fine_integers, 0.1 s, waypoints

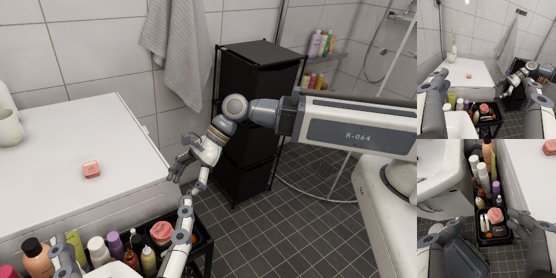R 592 -85 889, 44 49 -75, 65 -75 -12, 72, tips 0 -45 145, 12 44 147, -12 44 147. L 565 188 1108, 53 -85 -7, -83 -53 16, 126, tips 0 75 145, 12 -74 147, -12 -74 147. Camera 440 346 1378, 16 -79 -59, -97 -23 5
59247,-8519,88903,-25077,-8680,-8704,7242,0,-4539,14539,1152,4413,14684,-1152,4413,14684,56498,18768,110789,17039,-7720,14507,12610,0,7515,14544,1152,-7410,14652,-1152,-7410,14652

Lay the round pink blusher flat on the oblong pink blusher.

61911,-6356,80433,-27321,-9412,-8958,7313,0,-4588,14539,1152,4473,14683,-1151,4473,14683,56498,18687,110811,17029,-7727,14514,12610,0,7515,14544,1152,-7410,14652,-1151,-7410,14652
